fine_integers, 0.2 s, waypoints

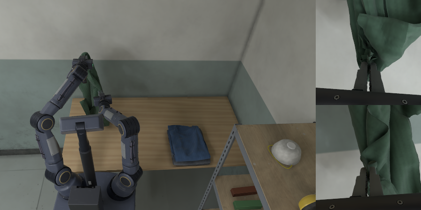R 583 22 420, 95 27 -16, -27 96 0, 4. L 622 101 667, 98 4 -21, -5 100 0, 4. Base. Camera -730 -224 1603, 71 -8 -70, -3 -100 8
58340,2180,42017,-2373,17207,2024,391,62187,10062,66683,-396,17825,338,371,0,0,0

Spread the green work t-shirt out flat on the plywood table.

58350,-1293,44718,-2188,17280,1851,13,62020,11712,67183,-406,17958,348,0,-1,-6,0
